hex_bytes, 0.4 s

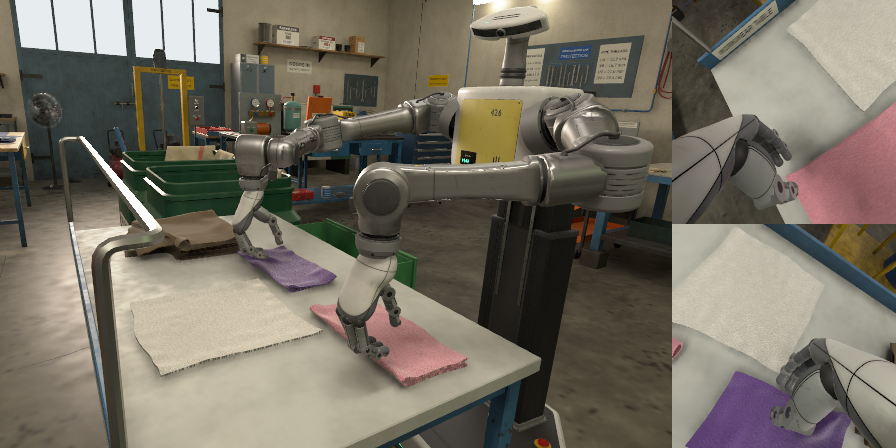R -146 343 1021, 55 80 24, -73 60 -32, 31, tips 15 27 134, 25 74 135, 6 75 135, -11 75 132. L 89 343 630, 50 80 33, 67 -60 44, 31, tips 15 -27 134, 25 -74 135, 7 -74 135, -11 -75 131. Base. Camera 1236, 1 26 96, 100 -4 0

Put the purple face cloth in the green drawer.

800800800800800800B2B8008008008008008008008008008008008006678388297FD8337C1B468008008008008008008008008008008008007FF72D7AF
